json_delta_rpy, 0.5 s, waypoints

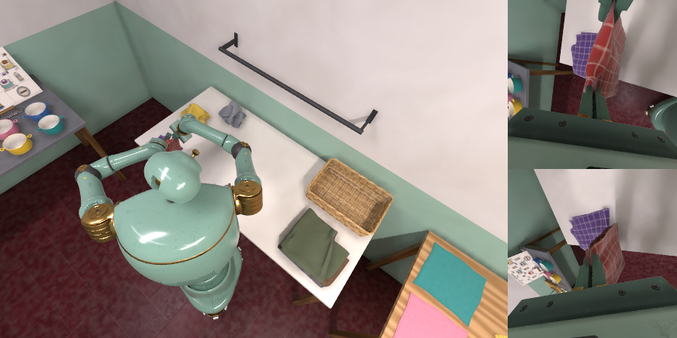R 593 43 194, 32 46 -83, -66 -52 -54, 3. L 518 135 190, 52 19 -83, -67 -52 -54, 3. Base. Camera -300 -138 1288, 49 -16 -86, -21 -98 6

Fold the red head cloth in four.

{"right": {"position": {"x": -3.3, "y": -3.0, "z": -15.1}, "rotation": {"roll": 4.3, "pitch": -5.4, "yaw": -0.1}, "grip": 0.04}, "left": {"position": {"x": -3.3, "y": -1.7, "z": -13.8}, "rotation": {"roll": 4.1, "pitch": -4.9, "yaw": -0.2}, "grip": 0.04}}
